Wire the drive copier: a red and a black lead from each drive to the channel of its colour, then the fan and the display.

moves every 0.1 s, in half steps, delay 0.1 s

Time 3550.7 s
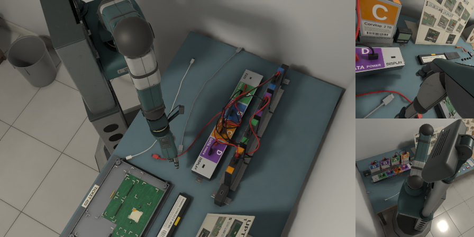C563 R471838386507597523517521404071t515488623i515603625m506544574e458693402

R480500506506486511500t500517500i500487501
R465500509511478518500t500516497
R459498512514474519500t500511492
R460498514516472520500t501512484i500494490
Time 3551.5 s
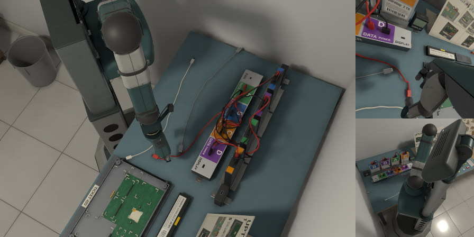C563 R457837391477590537540543419028t517518608i516578610m506544574e451689403

R460484516518470510500t500503499i501490499
R462484517521470508500i501495500
R462482517521470508500i501496500
R464480517521470506500
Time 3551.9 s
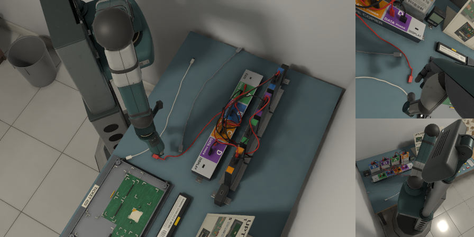C563 R448834395462582542553557437017t517524606i517569608m506544574e446687404

R464478517520470504500t501503500i500498500
R466476518520470502500
R468474516522470500500t500502499i500497499
R470472516523470498500t500499500i500499500
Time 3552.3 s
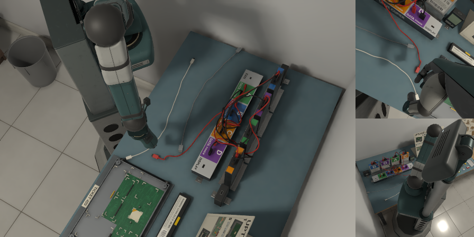C563 R440828399450575543563566459014t517526606i517567608m506544574e442684405

R470472516523470497500t500501499i500497499m500500499
R474474515522470494500t500499500i500501500m500500501
R480478510522472494500t500502500i500498500m501500500
R485482503522472492500t500501501i500501501m500500501
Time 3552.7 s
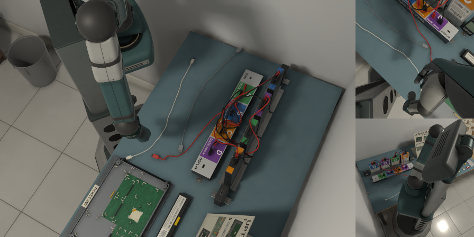C563 R433822402443570543572568485013t517526606i518566607m506544574e438683407

R493488494522472492500i500501500
R498494487522472492500
R504502482522472490500
R509508475522472490500
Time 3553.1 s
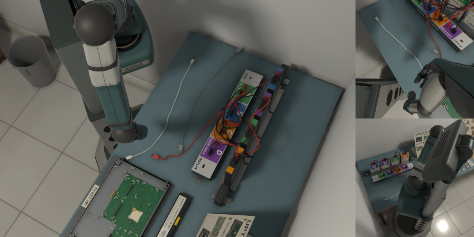C563 R431820400438567542576564511013t517527607i518567607m506544574e438687403

R516516471522472490500
R523522468522472492500
R527526467524472493500
R527528467524472491500
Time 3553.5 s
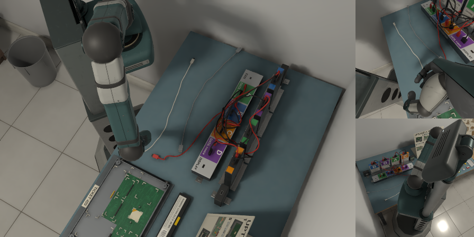C563 R435824394434564539575554538013t517527607i518567607m506544574e443697395

R527530469522474490500
R528532473522474490500
R531532478522474490500
R533532478524474491500
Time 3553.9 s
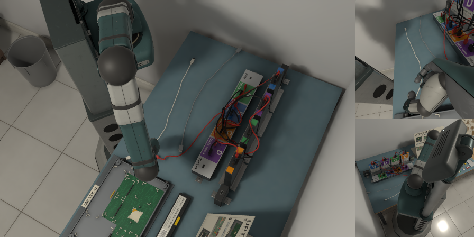C563 R440830387431562537568540561013t517527607i518567607m506544574e450712388

R532532482524476491500
R532534484525476489500
R531534488525476489500
R532532492527476489500
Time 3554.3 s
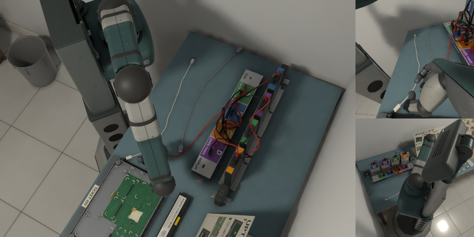C563 R447837383429561535558522578013t517527607i518567607m506544574e457728385

R533532497527478489500
R533532499527478489500
R532532502527478489500
R531532506529480489500
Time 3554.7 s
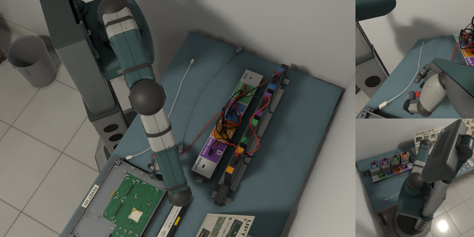C563 R454844382428560535544501590013t517527607i518567607m506544574e464744385

R531530510529480489500
R527526509524484491500
R515516507513490495500
hold
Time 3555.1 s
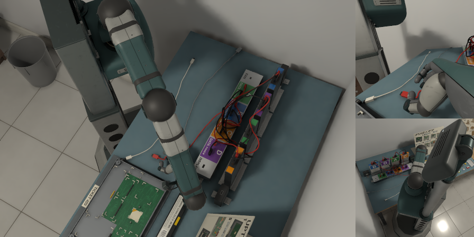C563 R460849384427558536532481593013t517527607i518567607m506544574e468758389

hold
hold
R476518509497504493500
R456534518497508487500
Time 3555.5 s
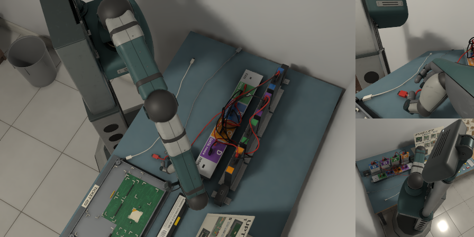C563 R460850384427558536531481593013t517527607i518567607m506544574e467757388

R455534520497508487500
R468526516496504491500
R486516509497502495500
hold
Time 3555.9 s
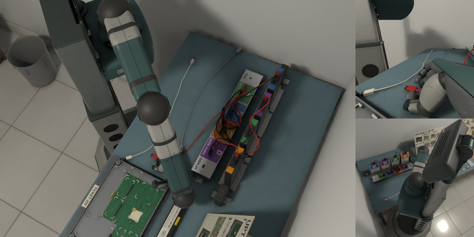C563 R452856388434565538534481592013t519527606i518567607m506544574e463755386

Rt498505500i500495500
R495506503
hold
Ri501495500
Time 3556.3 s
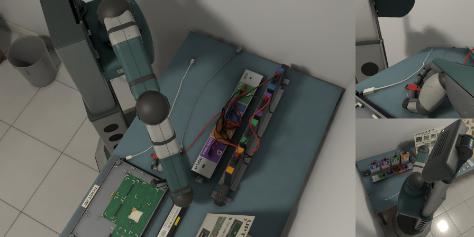C563 R452857388434566537534482592009t520529607i518563608m506544574e463755386

Ri500495500
Rt497499500
Rt497498500i500495500
Ri500495500
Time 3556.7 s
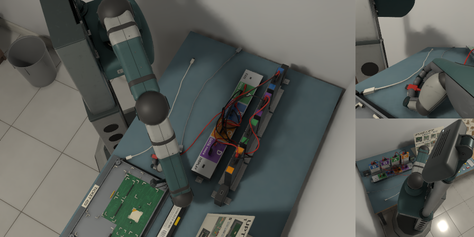C563 R452857388434566537534482592006t520530607i518559608m506544574e462755386

Ri500495500
Rt497500500i500499500
Rt498505498i501496497m500500499
Rt499510497i502492495m500500497
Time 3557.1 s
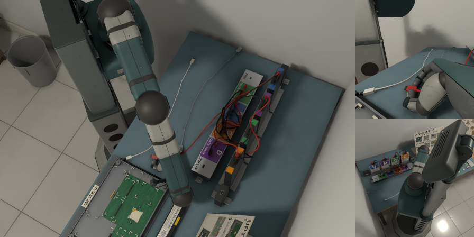C563 R452857388434566537534482592005t520530606i518556609m506544574e463755386

Rt499513495i503489493
Ri502488493m500500497
Rt498512494i503487493m500500497
Rm500500497
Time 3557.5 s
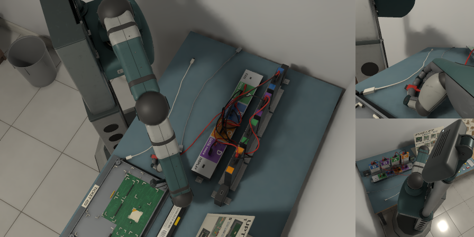C563 R452857388434566537534481592002t521532607i519556609m506544571e462755386

Rt498512494m500500497
hold
Ri503486492m500500497
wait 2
Rt498512493m500500497
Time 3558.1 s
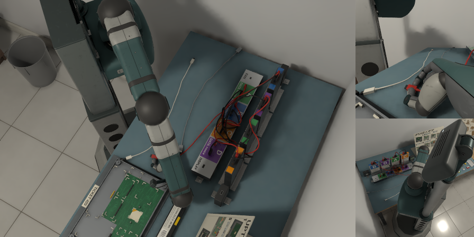C563 R452857388434565538534481592002t521533607i518556609m506544566e462755386

hold
hold
R500494502m500501498
R500486502
R500482500t498511494i503487492
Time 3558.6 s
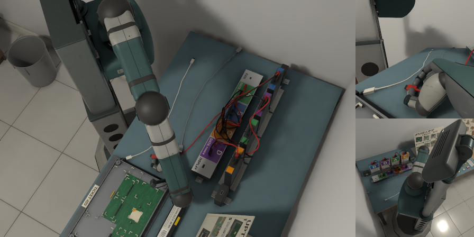C563 R452856388434565538534481592003t521533607i518557610m506544563e462754385

R500480500t498507496i502490494
R500480500t498506497i502491495
R500482500
R500488500
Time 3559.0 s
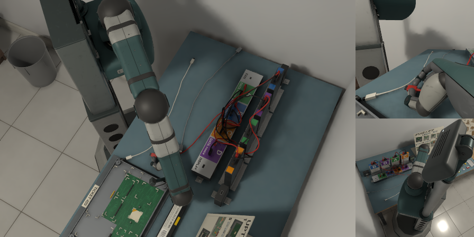C563 R452852388434565538534481592003t519533607i518557610m506545563e463750385

hold
hold
hold
hold
R511490506489498502500
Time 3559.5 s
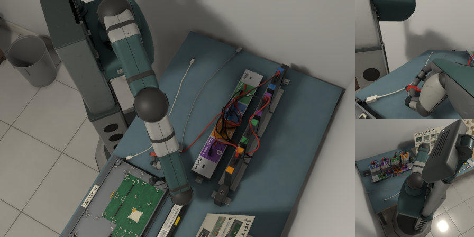C563 R452851388434565538534481592003t519533607i519557610m506545563e463749385

R526480513476496505500
R536472522468494506500t500507496
R537468528466496505500t500506496
R537466528465496501500t500507496i502490495
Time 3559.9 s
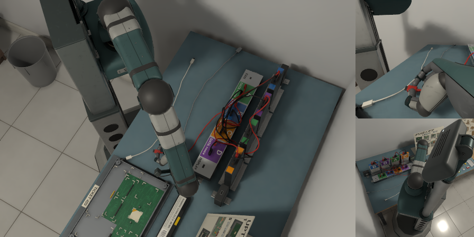C563 R457847391431568524531498595003t518533607i519557610m506545563e470733389

R537466528464494499500t500509495i502489493
R539466530464494495500t500507496i501490494
R539468530465494493500t500509495i500489494
R539470530465496491500t500506496i500492495
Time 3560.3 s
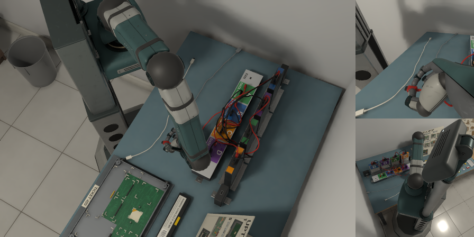C563 R466840397432573502528523593003t518533607i519556610m506545563e478714399

R539470530466496489500t500508496i502490495
R539472530468496485500t500506496i502491495
R541476531469496483500
R541478531469496481500
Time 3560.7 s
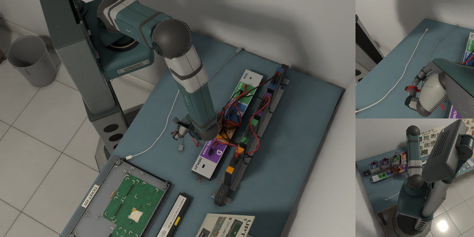C563 R476834404439577481528544586003t518533608i519556610m506545563e482699412

R541480529472494478500
R539482528474492476500
R539484528477490475500
R537484528479486473500
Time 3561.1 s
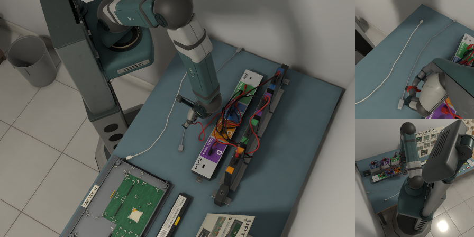C563 R486830410453579462532556576003t518532608i519556610m506545563e483688425

R535484528481484474500
R521490517489490484500
hold
hold
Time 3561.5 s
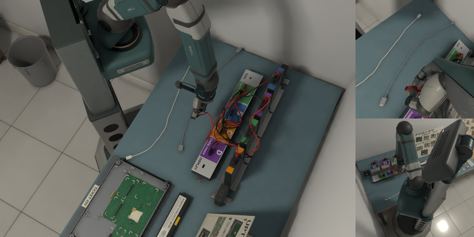C563 R492828414468580449534560573003t518532608i519556610m506545563e482684431

hold
hold
B498500503
R500500500 B491500512
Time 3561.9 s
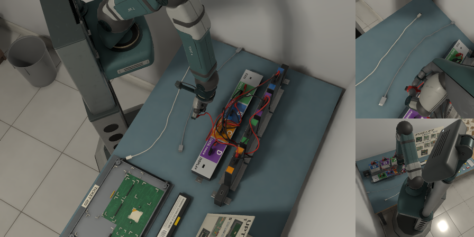C563 R492828414468580449534560573003t518532608i519556610m506545563e482684431

B481500524
B470499536
B461498548
B453498558
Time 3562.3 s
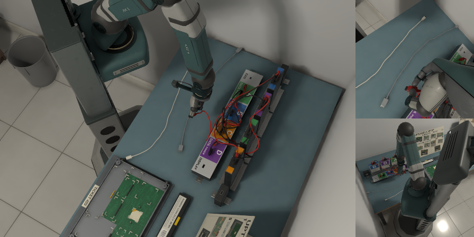C563 R487828417472580447528560575003t518532608i519556610m506545563e474684433

R500500500 B447497564
B442496571
B438496576
B437496577
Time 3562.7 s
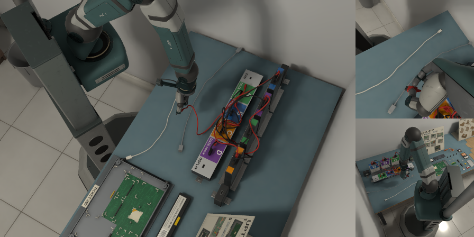C563 R474828421483580442512560579003t518532608i519556610m506545563e457684434

R500500500 B437495578
B438495577
B442496570
B447497563
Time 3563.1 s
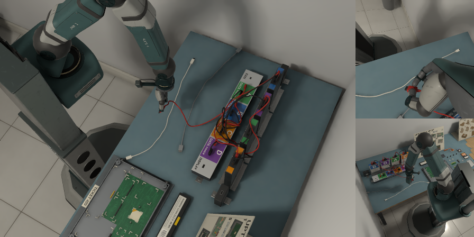C563 R457828422497580440494560580003t518532608i519556610m506545563e438684432

B453497556
B461498547
R500500500 B470498536
B480499524
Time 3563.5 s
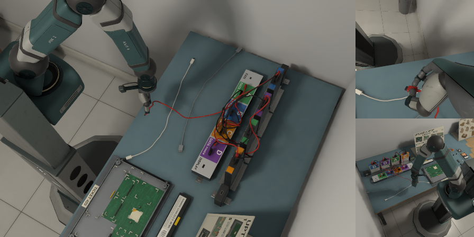C563 R445828420507580441481559578003t518532608i519556610m506545563e426684428

R503500500 B491499511
hold
hold
hold
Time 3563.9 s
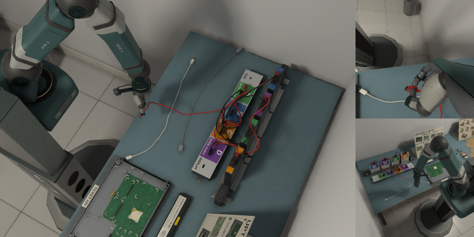C563 R444828420508580441479560578003t518532608i519556610m506545563e425684426

hold
hold
hold
R513494507501506492500 B500500500
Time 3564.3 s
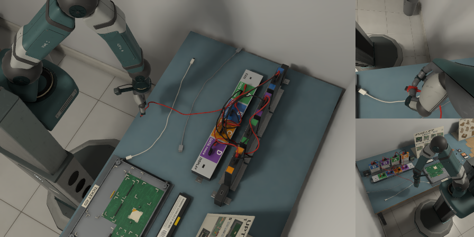C563 R444828420508580441479560577003t518532608i519556610m506545563e425684427

R528486516502510483500
R538478526504514476500
R546474533505516471500
R553472535507516467500
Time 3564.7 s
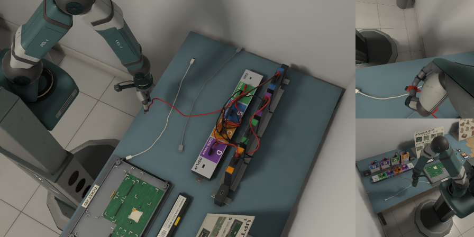C563 R450824424514580441493560580003t518532608i519556610m506545563e421681428

R556472535510514464500
R556474540511510466500t501507496
R556478540511508466500t501508495i501490494
R557482540513508465500t501507496i501491495
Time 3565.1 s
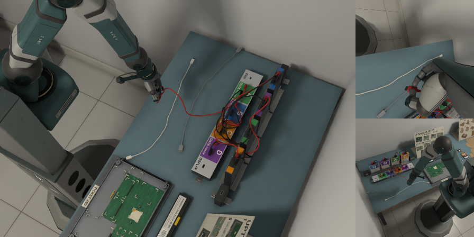C563 R463819432528579445515553584003t518532608i519556610m506545563e417678431

R555486538516508465500t501508495i502490494
R555490541516508465500t500510494i502489493
R555494541517506466500t500511494i502488493
R555498538517506466500t500512493i503487491
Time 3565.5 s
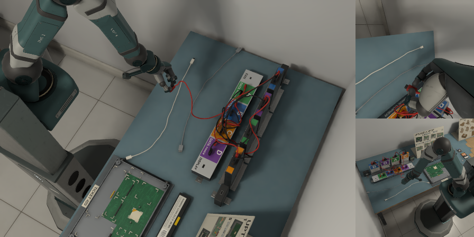C563 R475816440545575451532537587003t520532608i518556610m506545563e420680434

R555500538520506467500t500513493i503486491
R555502541520506467500
R550502537518504468500
R531502524511502479500
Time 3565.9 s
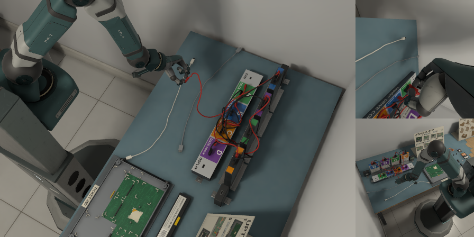C563 R488816448560569459543516589003t519532608i519556610m506545563e426688437

R509502508504500492500
R500500503t500512493i502488492
Rt500508495i502491494
Rt500507496i501492495
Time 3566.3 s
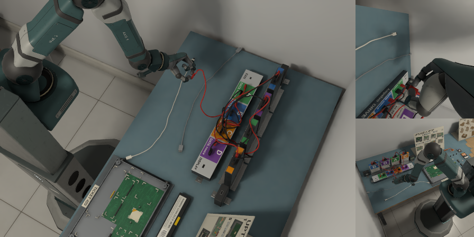C563 R491816450564566461544510589003t519532608i519556610m506545563e427689438

hold
B498500500
B491500500
B478500499
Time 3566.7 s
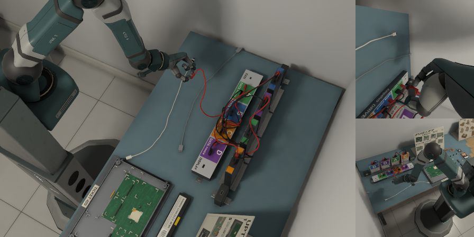C563 R490816450564566461544510589003t519532608i518556610m506545563e427689437

B464500498
B452500497
R498498497 B444500497
B439500498
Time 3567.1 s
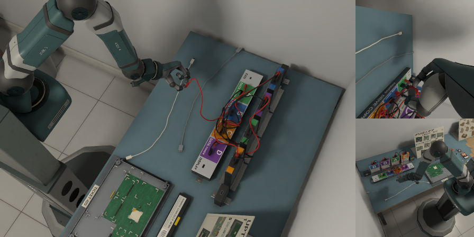C563 R483816435564566461544510589003t519532608i518556610m506545563e418689420

B438501498
B441501499
B447500500
B457500502
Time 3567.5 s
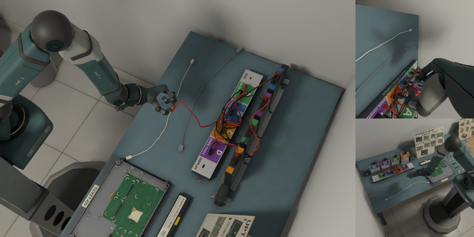C563 R470815412564566461544510589003t519532608i518556610m506545563e406689398

B469500500
B483500500
hold
hold
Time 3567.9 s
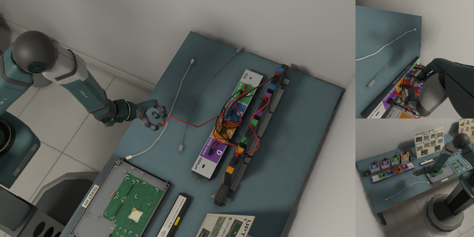C563 R465815402564566461544510589003t519532608i518556610m506545563e401689390

hold
hold
hold
hold
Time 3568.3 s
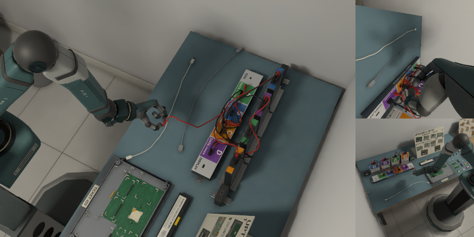C563 R465816402564566461544510589003t519532608i518556610m506545563e402689391

hold
R507500512500498500500
R515500526501496502500
R523500543503494500500
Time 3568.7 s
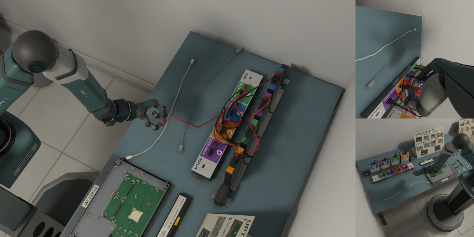C563 R466816404564566462543510590003t519532608i518556610m506545563e402690392

R528500555503492500500
R536500568501490502500t499507496
R543500581500488500500
R546500588500486500500i502491495
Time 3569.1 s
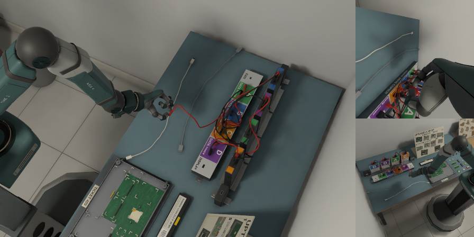C563 R473816417566567466537509592003t519532608i518556610m506545563e402692397

R546500591500486500500t499508495i502490494
R546498591500488500500t499510494i502489493
R543500591499488498500t500511494i502488493
R545500592499486498500t500512493i502487492
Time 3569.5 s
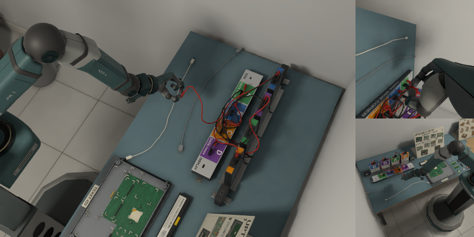C563 R484816435569567472529510595003t518533608i519556610m506545563e404698405

R541500587499488498500t500513492i503486491
R525498557499492498500
hold
Rt501511494i503487492
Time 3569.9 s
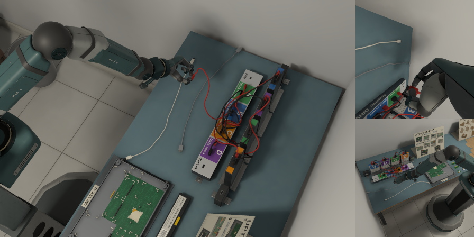C563 R491816450571566476522511597003t518533608i518556610m506545563e404703409

R497500500502500499500t500508495i502490494
R498502501t500506496i502491495
hold
hold
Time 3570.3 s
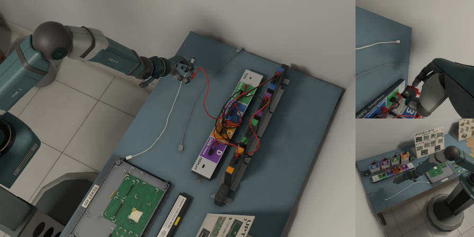C563 R491816450572566476522511597003t518533608i518556610m506545563e404703409

hold
hold
R500500503 B497500499
B487500499
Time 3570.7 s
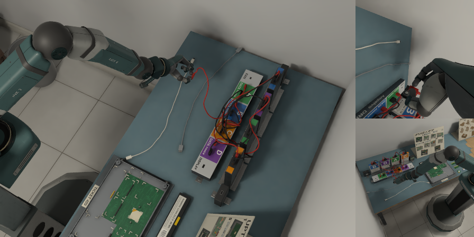C563 R490816450572566476522511597003t518533608i519556610m506545563e404703409

R499498498 B473500499
B459500499
B448500499
B441500499
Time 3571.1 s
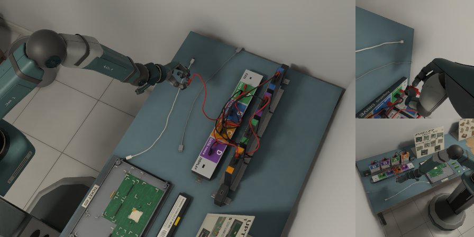C563 R484816439572566476522511597003t518533608i519556610m506545563e397703395

B439500499
B439500499
B443500499
B451500499
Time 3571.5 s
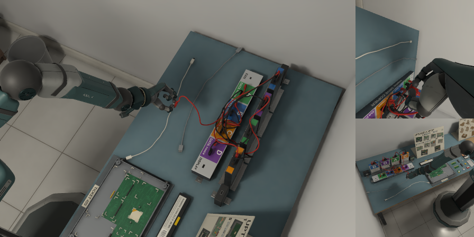C563 R472816415572566476522511597003t518533608i519556610m506545563e384703372

B463500499
B476500500
B490500500
hold
